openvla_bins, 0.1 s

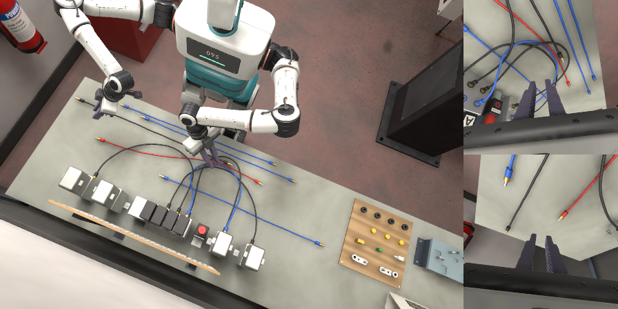R -527 -162 1174, -64 30 71, 6 94 -34, 21. L -70 30 1155, 24 62 75, 71 -64 29, 21. Base. Camera 1241, 12 -31 -94

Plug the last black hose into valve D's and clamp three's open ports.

114 115 132 128 133 140 43 120 117 131 129 125 117 42 128 128 128
